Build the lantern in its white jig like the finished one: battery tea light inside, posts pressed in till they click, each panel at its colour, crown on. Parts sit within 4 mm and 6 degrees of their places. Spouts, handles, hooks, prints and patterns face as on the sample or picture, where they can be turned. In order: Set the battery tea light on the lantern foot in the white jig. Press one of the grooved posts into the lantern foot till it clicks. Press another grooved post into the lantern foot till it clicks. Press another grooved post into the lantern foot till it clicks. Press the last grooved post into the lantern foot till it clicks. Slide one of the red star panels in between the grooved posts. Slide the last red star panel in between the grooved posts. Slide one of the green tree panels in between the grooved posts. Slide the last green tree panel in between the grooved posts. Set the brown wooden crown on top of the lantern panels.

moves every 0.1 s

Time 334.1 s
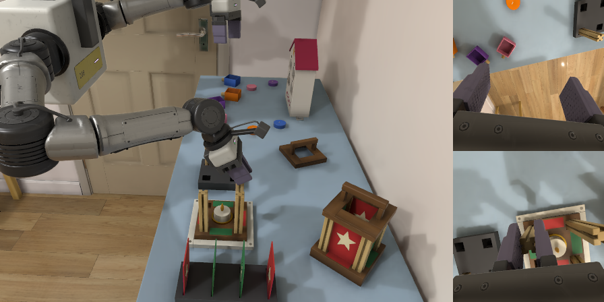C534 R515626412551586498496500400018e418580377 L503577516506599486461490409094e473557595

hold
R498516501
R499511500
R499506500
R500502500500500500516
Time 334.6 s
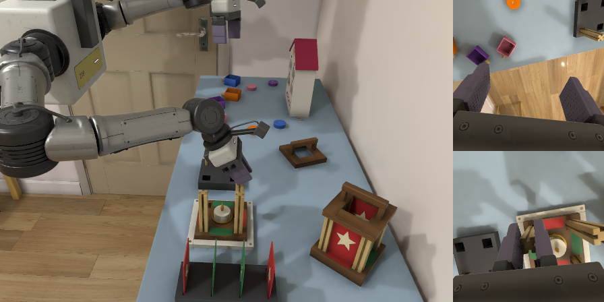C534 R515626412552586498496500400018e418581377 L503577516506599486461490409094e473558595

R500501500
hold
R500500500
hold
hold
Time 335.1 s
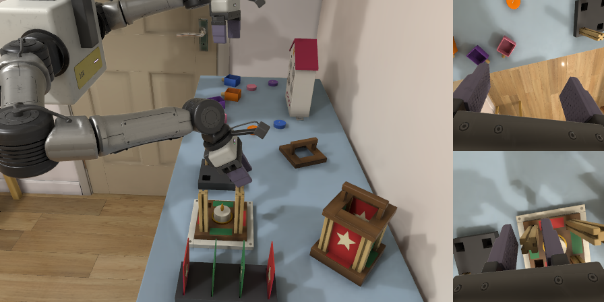C534 R515626412552586498496500400034e418581377 L503577516506599486461490409094e473557595

hold
hold
R500494500
R500486500
R500478500
R500474502
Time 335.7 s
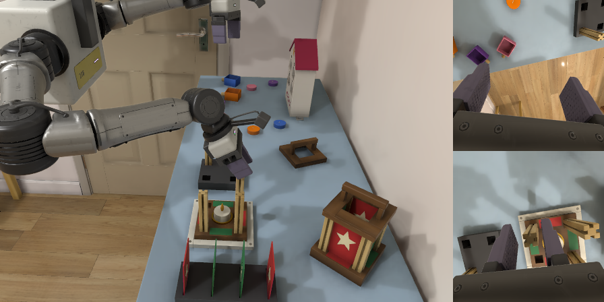C534 R515619412552586498496500400034e418579377 L503577516506599486461490409094e473557595

R496479509500500501500e501491501
R492487519e502493501
R486493532e504495502
R481497541e506496503
R480498546500500501500
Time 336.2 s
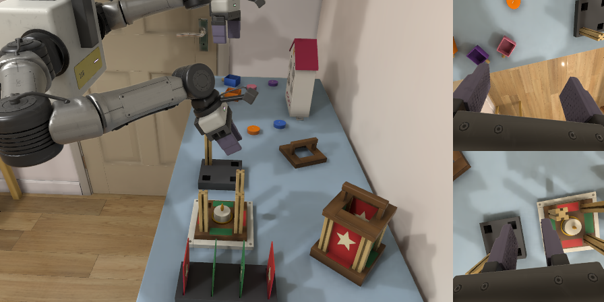C534 R508613428551586498496500400034e419576378 L503577516506599486461490409094e473557595

R479499547
R479500548500499501500
R479502547
R481504543
R483507538501500501500e520497513
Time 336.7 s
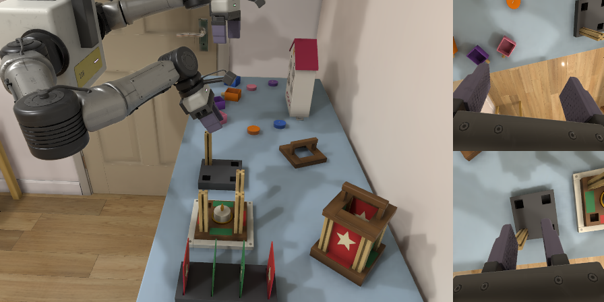C534 R496614453550587498496500400034e429575383 L503577516506599486461490409094e473557595

R488510526e514499509
R494509513500500501500
R498506505
hold
hold
hold
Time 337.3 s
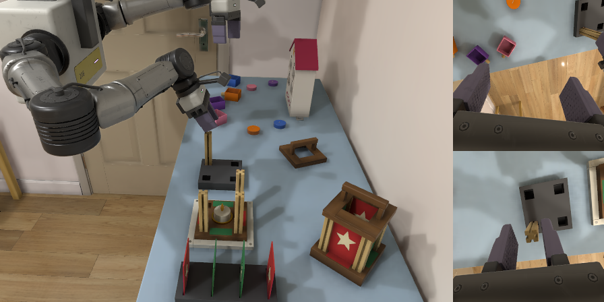C534 R494617458549587498496500400034e433576386 L503577516506599486461490409094e473557595

R500506499500499500500
R500512499
R500518500
R500520500
R500517500
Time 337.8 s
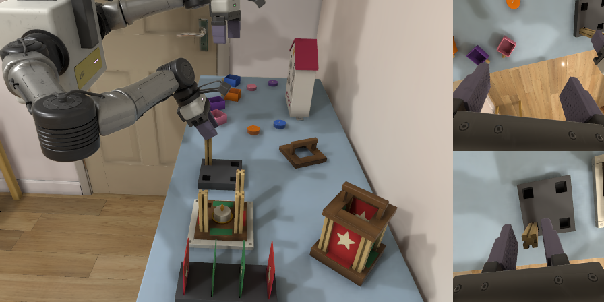C534 R494624458549587499497500400034e433579386 L503577516506599486461490409094e473558595

R500511500
R500506500
hold
hold
R500499500500500500466
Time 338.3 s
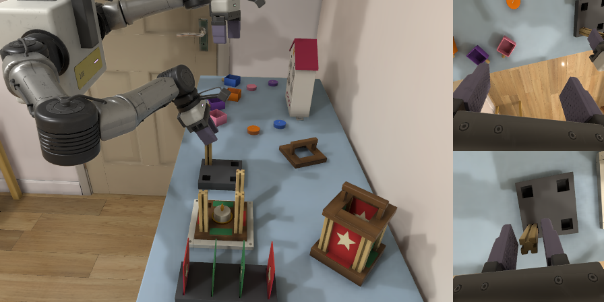C534 R494627458549587499497500400034e433581386 L503577516506599486461490409094e473557595

hold
R500500500
hold
hold
hold
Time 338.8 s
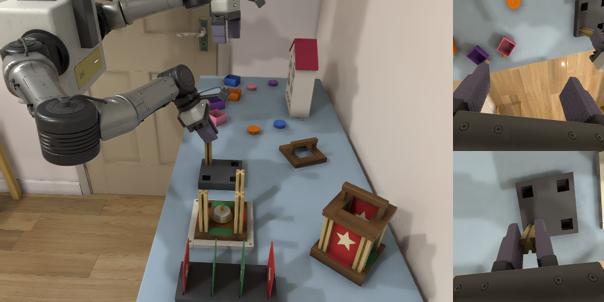C534 R494627458549587499497500400018e433581386 L503577516506599486461490409094e473557595

hold
hold
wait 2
R500495500
R500488500
R500481500
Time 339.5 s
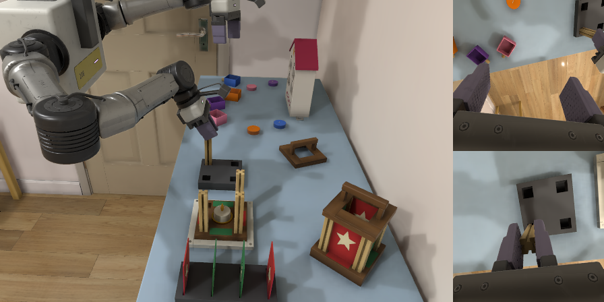C534 R494624458549587499497500400018e433580386 L503577516506599486461490409094e473558595

R500478498
R500482491
R501488482
R501493470e476496485
R501495460e469495483
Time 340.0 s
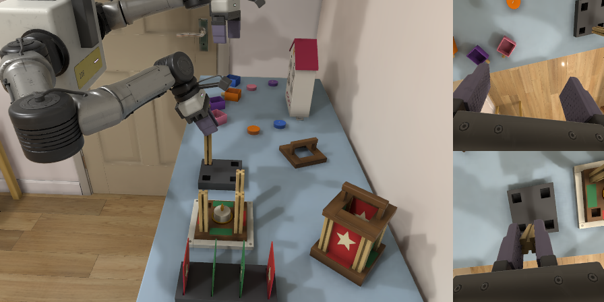C534 R494616448549587499497500400018e427576382 L503577516506599486461490409094e473557595

R501497454
R501499452
R501500452
R501502454500501500500
R501504457
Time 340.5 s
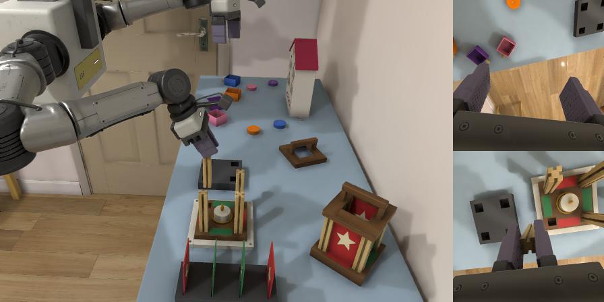C534 R495616422549587499497500400018e409577373 L503577516506599486461490409094e473558595

R501507464
R501509476
R501509488
R500506496
hold
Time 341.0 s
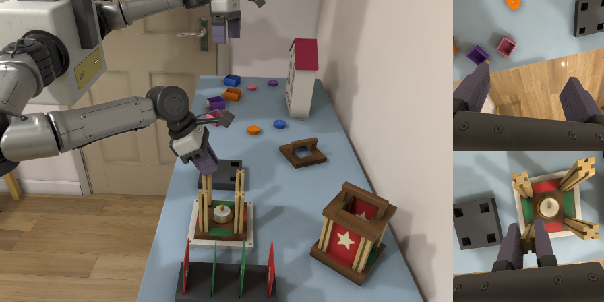C534 R496620413549587499496500400018e403579372 L503577516506599486461490409094e473558595

hold
hold
R500502500
R500504500
R500508500
R500510500
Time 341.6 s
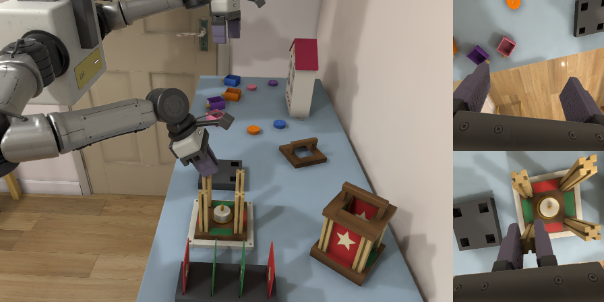C534 R496622413549587498496500400018e403579372 L503577516506599486461490409094e473558595

R499512500
R499512500e500500500
R499512501e501499500
R499511501
R499515501
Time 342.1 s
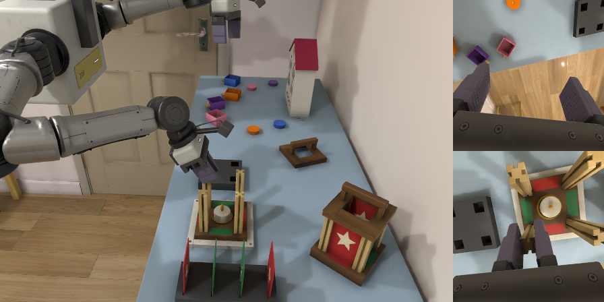C534 R495626413549587498496500400018e403579372 L503577516506599486461490409094e473557595

R498518501
hold
hold
hold
R499514501
R499510501
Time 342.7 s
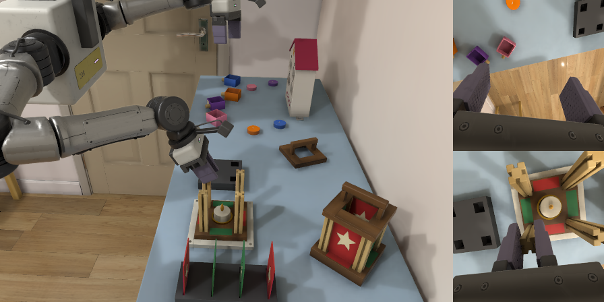C534 R495626413549587498497500400018e403579372 L503577516506599486461490409094e473558595

R500505501
R500501500501500500516
R500500501
hold
hold
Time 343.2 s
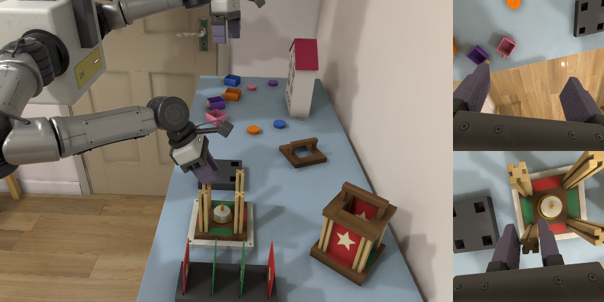C534 R495626413549587499497500400031e403580372 L503577516506599486461490409094e473557595

hold
R500500499
hold
hold
hold
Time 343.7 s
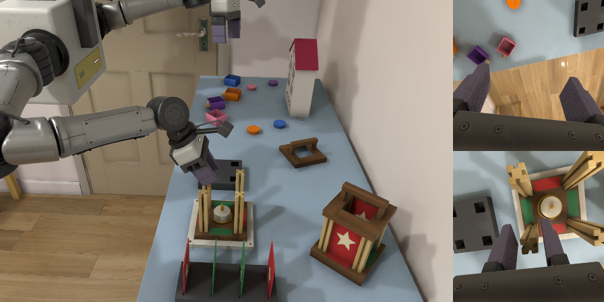C534 R495626413549587499496501400034e403580372 L503577516506599486461490409094e473557595

R500495500
R500489500
R500482500
R500478499500501500492
R502483496500505500500
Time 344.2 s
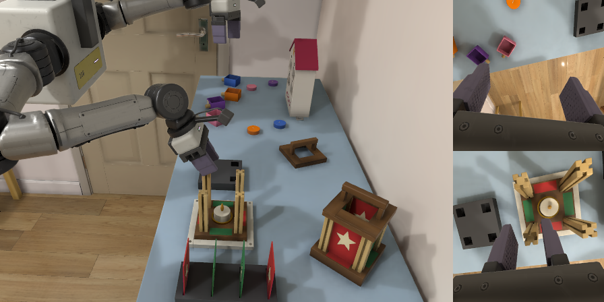C534 R495619413549587499496501400034e402578371 L503577516506599486461490409094e473557595

R505491492499510500500
R508495486499514500500
R510496481500517500500
R512497476500518500500
R514498473500518500500
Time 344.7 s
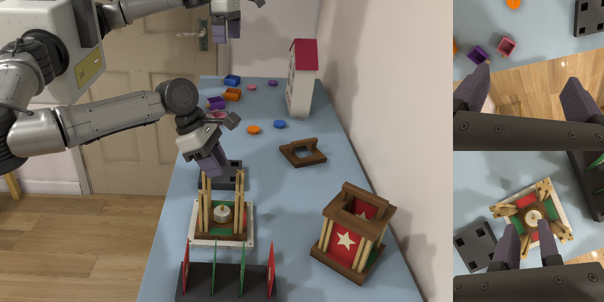C534 R501615403546587484466500406026e406578373 L503577516506599486461490409094e473557595

R515498472500518500500e512496504
R515498471499518500500
R515499471499518500500
R515500472500518500500
R514500472500519500500
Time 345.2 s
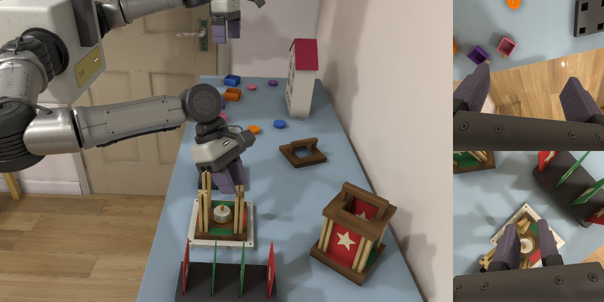C534 R509614387538587469436500423026e413577375 L503577516506599487461490409094e473557595

R514500472499519499500
R514500472499518499500
R515500472499518500500
R515500472499518500500
R514500472500518500500e521497512
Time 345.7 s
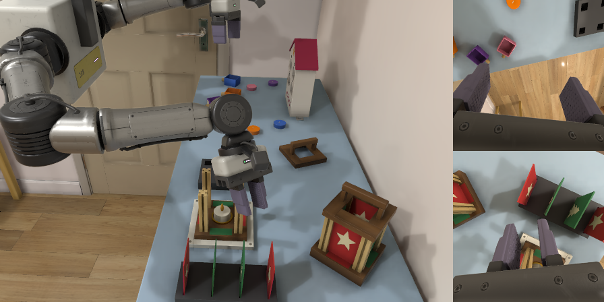C534 R518615371525587457413500450026e424577380 L503577516506599486461490409094e473557595

R513502472500518500500e524496514
R514503473499518499500
R513504475499518499500
R512506478499518500500
R509510483499518500500
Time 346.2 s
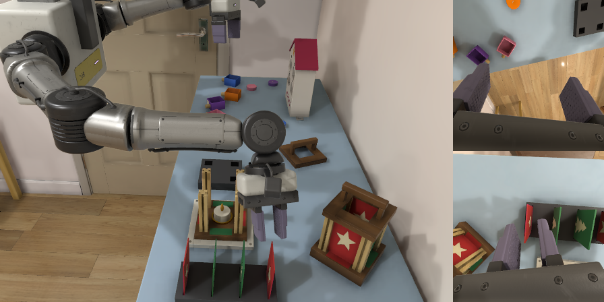C534 R525617358509586450402500483026e438577390 L503577516506599486461490409094e473558595

R505511489500517500500
R502509494500515500500
R500506498499512500500
R500503500499506500500
R500501500
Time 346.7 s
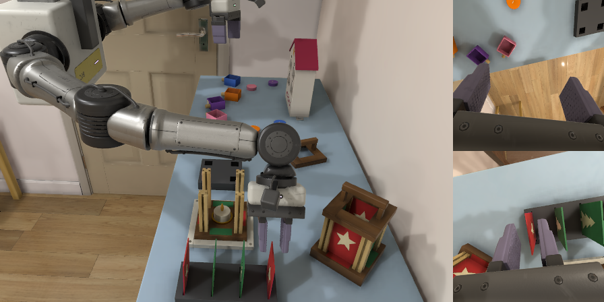C534 R525621355498586449400500504026e447579398 L503577516506599486461490409094e473558595

hold
hold
R500506500
R500511499
R499516499
R500518500
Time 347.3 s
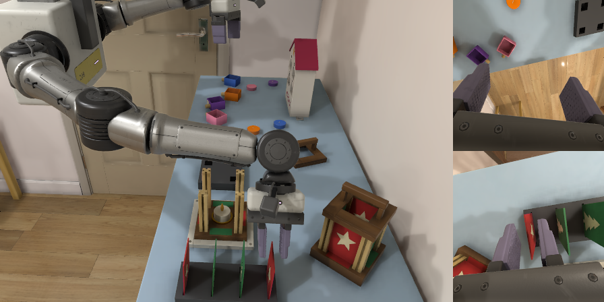C534 R525625355498586449400500503026e447581398 L503577516506599486461490409094e473558595

R500516500
R500511501
R500505500
R500501500
hold
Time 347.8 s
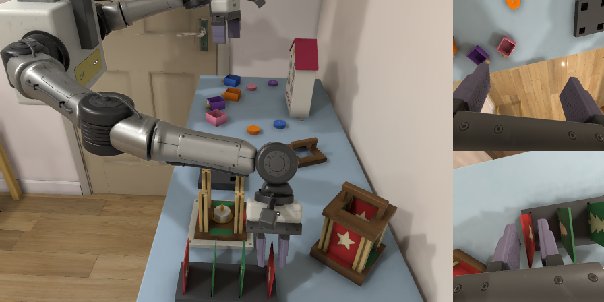C534 R525630355498586449400500503026e447583398 L503577516506599486461490409094e473558595

R500500500500500499474
hold
R500500500500500500500
hold
R500500500
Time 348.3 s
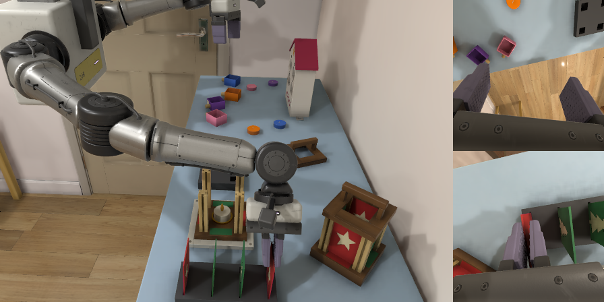C534 R525630355499586449400500503008e447583398 L503577516506599486461490409094e473558595

hold
hold
hold
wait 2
R500495500
R500489500
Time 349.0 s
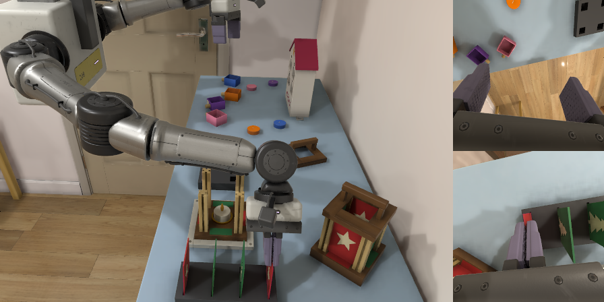C534 R525629355499586449400500503002e446583397 L503577516506599486461490409094e473558595

R500478500
R500469501
R499457504
R497450508
R495450517
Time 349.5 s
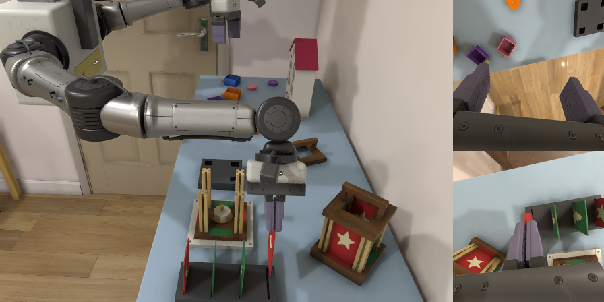C534 R525610357499586449400501503002e445574396 L503577516506599486461490409094e473558595

R492456528
R489467540
R486478547
R485489552
R485497554
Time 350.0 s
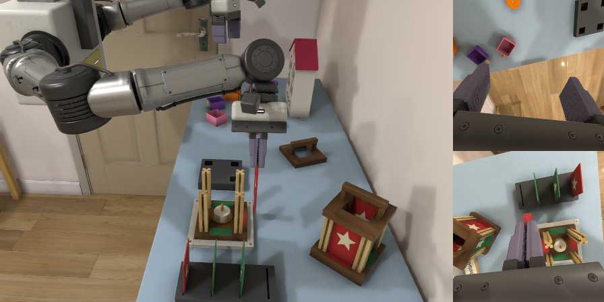C534 R517594382499586449400501503002e438567391 L503577516506599486461490409094e473558595

R485502552e496494498
R487505546e498487501
R491507533e501487503
R495509520e500491502
R498507509e500495501
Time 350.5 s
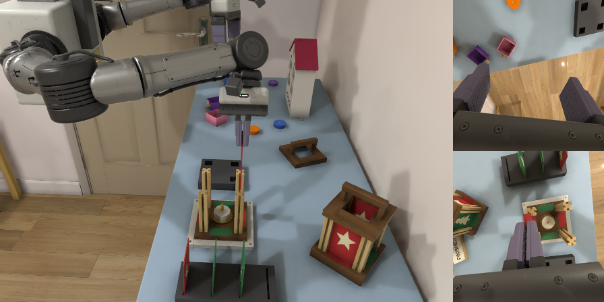C534 R512596400499586449400501503002e437562391 L503577516506599486461490409094e473558595

R499503503
hold
hold
R501502500
R501504500
R500505501500501500500
